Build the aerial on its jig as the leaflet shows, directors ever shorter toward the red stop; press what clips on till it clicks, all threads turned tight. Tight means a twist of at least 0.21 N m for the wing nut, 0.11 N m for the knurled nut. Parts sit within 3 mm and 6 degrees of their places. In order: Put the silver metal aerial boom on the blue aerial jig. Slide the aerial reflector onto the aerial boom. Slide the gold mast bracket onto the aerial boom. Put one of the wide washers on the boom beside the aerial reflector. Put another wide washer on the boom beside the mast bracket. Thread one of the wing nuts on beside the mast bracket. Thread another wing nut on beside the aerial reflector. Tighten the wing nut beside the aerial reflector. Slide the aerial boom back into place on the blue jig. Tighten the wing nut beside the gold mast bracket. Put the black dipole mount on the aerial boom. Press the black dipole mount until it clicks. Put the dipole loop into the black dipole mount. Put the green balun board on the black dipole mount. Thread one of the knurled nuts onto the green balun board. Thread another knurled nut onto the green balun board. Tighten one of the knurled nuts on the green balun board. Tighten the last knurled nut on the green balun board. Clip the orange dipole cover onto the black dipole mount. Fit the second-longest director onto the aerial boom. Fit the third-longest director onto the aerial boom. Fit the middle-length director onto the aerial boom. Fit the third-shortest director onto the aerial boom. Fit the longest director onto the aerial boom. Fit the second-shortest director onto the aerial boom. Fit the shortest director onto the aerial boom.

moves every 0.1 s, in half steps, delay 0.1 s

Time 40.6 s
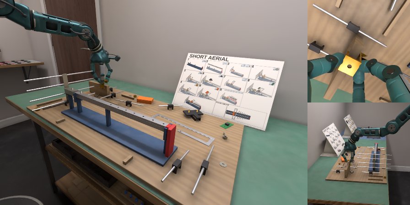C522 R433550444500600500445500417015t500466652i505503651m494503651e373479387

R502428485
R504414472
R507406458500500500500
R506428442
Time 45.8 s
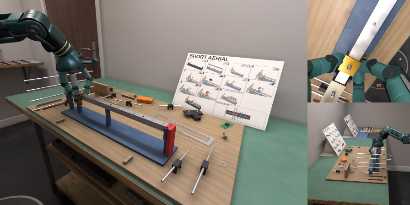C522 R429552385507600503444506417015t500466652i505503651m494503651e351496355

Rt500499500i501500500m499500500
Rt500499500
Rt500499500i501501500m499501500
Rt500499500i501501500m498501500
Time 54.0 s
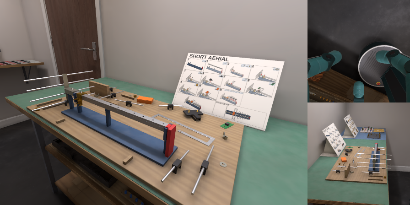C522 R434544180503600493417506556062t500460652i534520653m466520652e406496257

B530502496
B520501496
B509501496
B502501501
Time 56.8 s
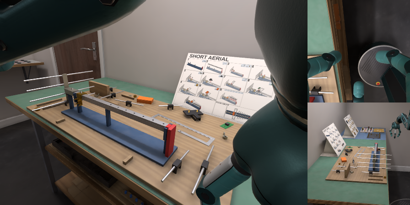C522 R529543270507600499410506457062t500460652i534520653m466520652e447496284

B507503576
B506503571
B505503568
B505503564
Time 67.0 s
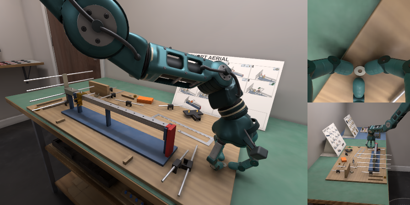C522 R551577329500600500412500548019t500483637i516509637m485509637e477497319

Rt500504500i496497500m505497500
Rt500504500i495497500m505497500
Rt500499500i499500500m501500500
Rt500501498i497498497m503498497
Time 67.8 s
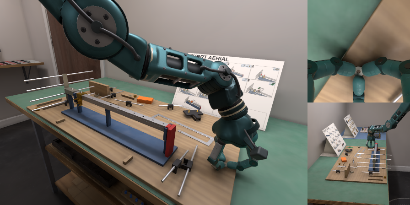C522 R551577329501600500413500548012t500485636i512507636m488507636e476497319

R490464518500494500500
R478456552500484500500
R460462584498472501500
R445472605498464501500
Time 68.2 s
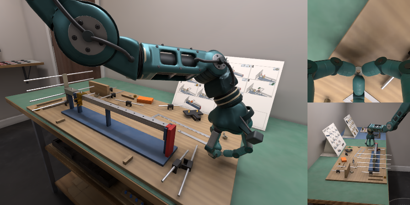C522 R547569339501600500408501539012t500485636i512507636m488507637e470501321

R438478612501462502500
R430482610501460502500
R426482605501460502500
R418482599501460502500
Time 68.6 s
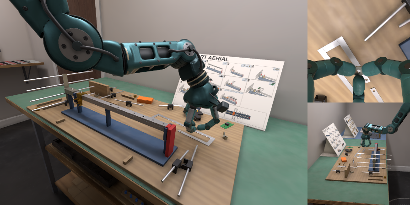C522 R534565358500600500401501514012t500485636i512507636m488507637e462504325

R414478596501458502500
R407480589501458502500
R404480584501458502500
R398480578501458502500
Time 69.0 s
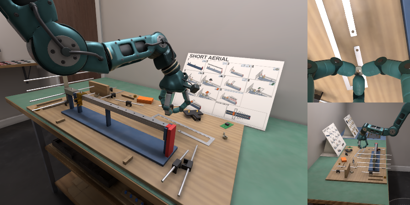C522 R513561380500600500402500481012t500485636i512507636m488507637e450507329

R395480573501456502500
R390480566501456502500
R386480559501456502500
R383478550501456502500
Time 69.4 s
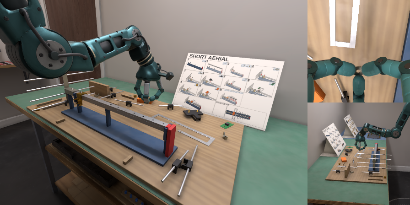C522 R493557392500600500411500455012t500485636i512507636m488507637e444509329

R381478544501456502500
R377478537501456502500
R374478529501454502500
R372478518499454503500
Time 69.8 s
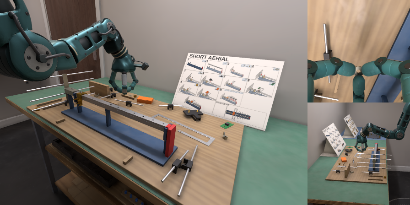C522 R464551401500600500433501426012t500485636i512507636m488507637e434511327

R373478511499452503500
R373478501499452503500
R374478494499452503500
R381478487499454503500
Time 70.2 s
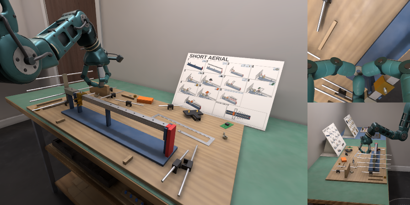C522 R441547401500600500458500409012t500485636i512507636m488507637e429512324

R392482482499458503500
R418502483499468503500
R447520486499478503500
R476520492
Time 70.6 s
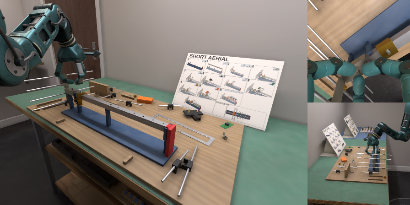C522 R420547398499600500486499401012t500485636i512507636m488507637e425513319

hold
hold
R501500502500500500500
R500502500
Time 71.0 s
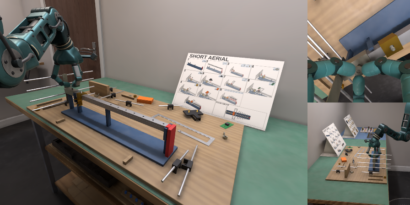C522 R419548397499600499487499401012t500485636i512507636m488507637e425513319

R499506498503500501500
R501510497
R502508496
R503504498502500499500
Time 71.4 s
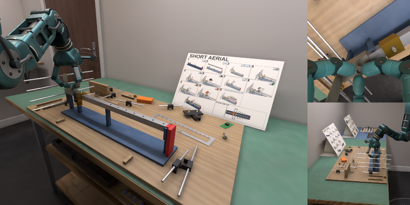C522 R419549397499600501487500401012t500485636i512507636m488507637e425513318

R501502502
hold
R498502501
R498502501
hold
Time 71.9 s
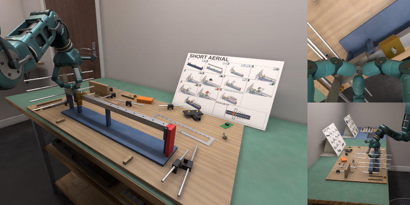C522 R419549397499600501487501401012t500485636i512507636m488507637e425513317

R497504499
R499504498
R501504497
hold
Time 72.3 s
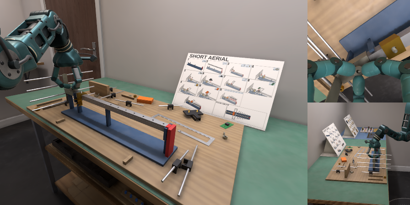C522 R419549397499600502487501401012t500485636i512507636m488507637e425513317

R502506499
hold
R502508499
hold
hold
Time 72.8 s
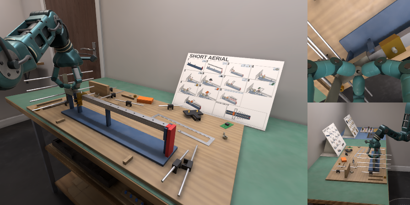C522 R419549397499600502487502401012t500485636i512507636m488507636e425513317

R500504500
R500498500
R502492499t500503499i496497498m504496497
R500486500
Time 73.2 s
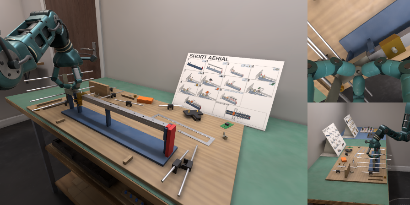C522 R419549397499600501487501401012t500485636i512507636m488507636e425513317

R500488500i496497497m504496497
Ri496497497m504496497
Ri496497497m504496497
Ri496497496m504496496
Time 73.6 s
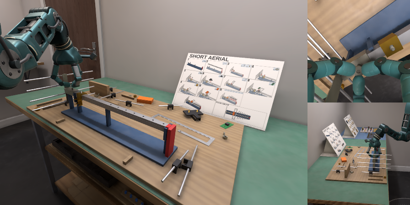C522 R419547397499600501487501401012t500485637i512507637m488507637e425513317

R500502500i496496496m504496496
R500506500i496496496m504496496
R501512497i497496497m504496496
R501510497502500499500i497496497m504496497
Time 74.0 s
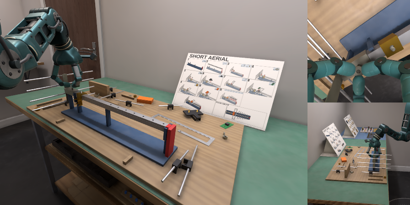C522 R419548397499600501487501401012t500485637i512507636m488507636e425513317

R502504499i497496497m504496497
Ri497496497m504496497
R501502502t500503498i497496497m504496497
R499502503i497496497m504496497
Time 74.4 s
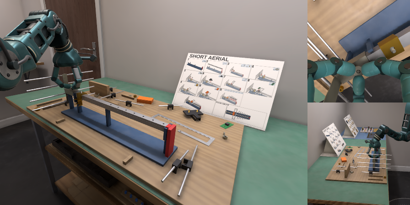C522 R419549397500600502487502401012t500485637i512507636m488507637e425513316

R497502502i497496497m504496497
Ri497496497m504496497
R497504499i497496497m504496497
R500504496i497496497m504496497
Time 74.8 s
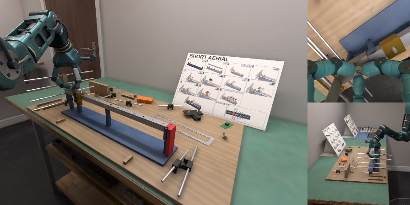C522 R419549397500600502487502401012t500485637i512507636m488507636e425513316

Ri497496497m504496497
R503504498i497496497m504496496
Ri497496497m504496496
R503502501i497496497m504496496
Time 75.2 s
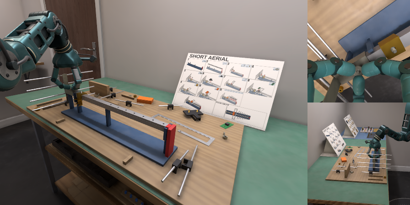C522 R419550396499600502487502401012t500485636i512507636m488507636e425514316

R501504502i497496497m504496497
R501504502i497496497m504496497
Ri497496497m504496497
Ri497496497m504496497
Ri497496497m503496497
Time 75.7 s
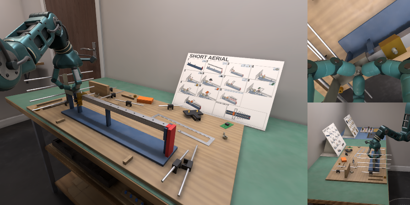C522 R419551397500600502487502401012t500485636i512507636m488507636e425514316

Rt500502499i498497498m503497498
Rt500501499i499499499m501499499
Rt500499500i501500500m499500500
Rt500498500i501501500m499501500
Rt500497500i502501500m498501500
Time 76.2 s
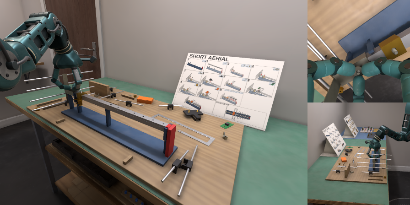C522 R419551397500600502487502401013t500485636i512507636m488507637e425514316

Rt500497500i503502500m498501500
Rt500497500i504502500m496502500
hold
hold
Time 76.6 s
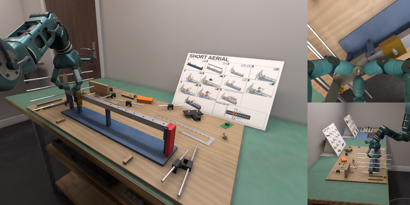C522 R419551397500600502487502401020t500481636i516509636m485509637e425514316

hold
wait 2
R501478502
R501458506t500498500i502501500m498501500
R506444517500504500500t500497500i503501500
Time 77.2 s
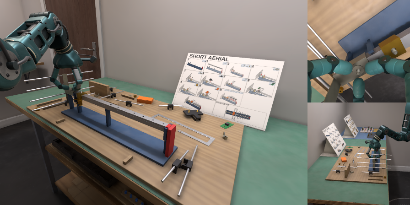C522 R419548397500600502487502401023t500480636i517510636m483510637e425513318

R512444528497506499500m498501500
R522446543497508499500
R529450557500510500500
R542462575500514500500
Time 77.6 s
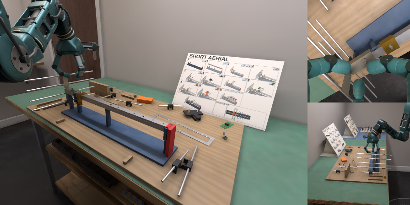C522 R422537404500600501482501402028t500478636i519511636m481511637e425510330

R554474591500518500500
R564482599499520498500
R571484599500520500500
R578486598500520500500
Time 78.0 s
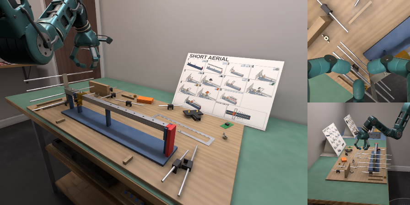C522 R434531423500600500470500405028t500478636i519511636m481511637e428502349

R582486593502520499500
R586486588502520499500
R590488583502520499500
R590488576502518499500
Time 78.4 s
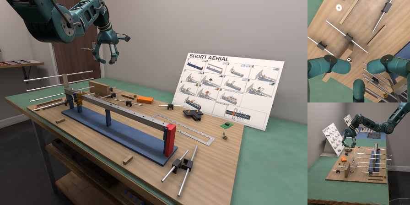C522 R450528442500600500457499410028t500478636i519511636m481511637e436487366

R583488566502516499500
R568490552502514499500
R549494538502510499500
R526498519
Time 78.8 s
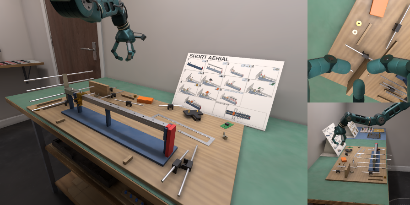C522 R465526454500600499448499415028t500478636i519511636m481511637e442474375

R509500506
hold
hold
hold
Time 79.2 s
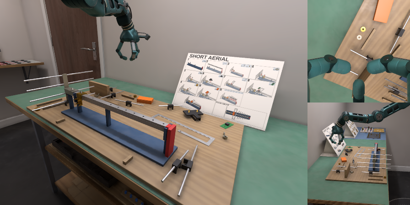C522 R468526456500600500446500416028t500478636i519511636m481511637e444470377

R498506501
R498516501e499518498
R500528500e499534498
R500542500e499546498
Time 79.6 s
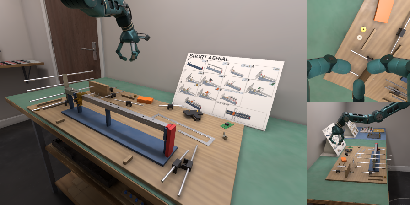C522 R468527457500600500446500416028t500478636i519511636m481511637e444471377

R501548502e500546500
R500558500e499548498
R500556500e499548498
R499550498e499548498
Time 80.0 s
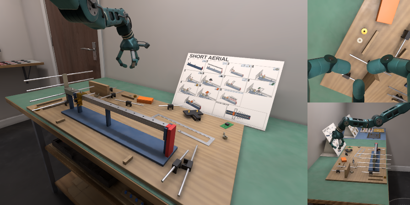C522 R468539456500600500446500416028t500478636i519511636m481511637e444483377

R500546500e500546500
R500546500e500546500
R500546500e500546500
R500542500e500546500
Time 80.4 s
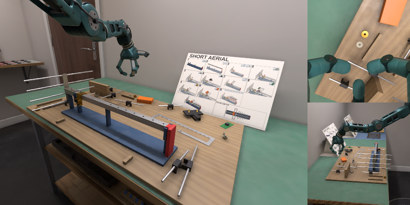C522 R468548456500600500446500416028t500478636i519511636m481511637e444490377

R500542500e500546500
R500544500e500546500
R500546500e500546500
R500546500e500546500
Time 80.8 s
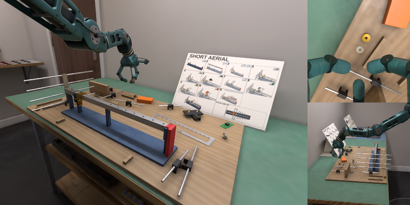C522 R468557456500600500446500416028t500478636i519511636m481511637e444500377

R500546500e500546500
R500544500e500546500
R500538500e500546500
R500528500e500542500
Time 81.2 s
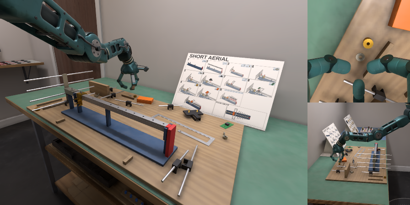C522 R468567456500600500446500416028t500478636i519511636m481511637e444509377

R500516500
hold
hold
hold
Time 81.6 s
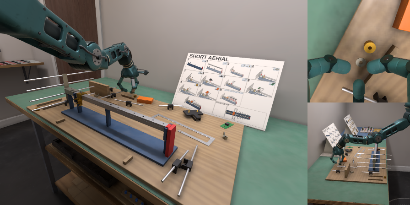C522 R468571457500600500446500416028t500478636i519511636m481511637e444514377

hold
R502514499
R503524498
R502526496500502500500
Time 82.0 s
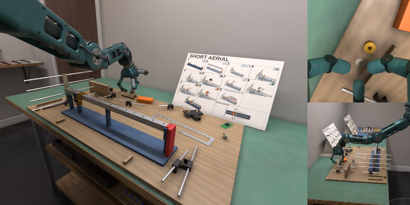C522 R468572457500600500446500416028t500478636i519511636m481511637e444514377

R502522499
R500520500
R501516502
hold
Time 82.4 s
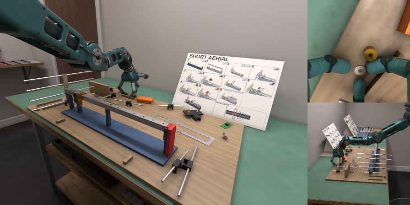C522 R469577456500600500445500416028t500478636i519511636m481511637e444514378

R499508498
hold
R499508498500500500500t500503501i498499501m502499501
Rt500505500i496498500m504498500
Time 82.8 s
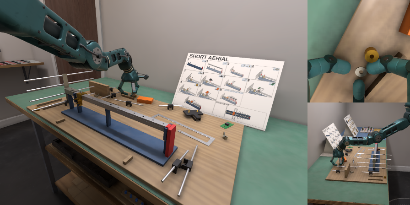C522 R469577456500600500446500416028t500478636i519511636m481511636e444514378

Rt500505500
Rt500504500i496498500m504497500
Rt500503500i496498500m504498500
Rt500503500m504498500
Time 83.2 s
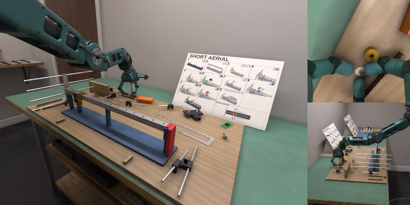C522 R469577457500600501446501416017t500484636i515509636m485509636e444514377

Rt500504500i496498500m504498500
Rt500504500i496498500m504498500
Rt500504500m504498500
Rt500500499i498499499m502499499
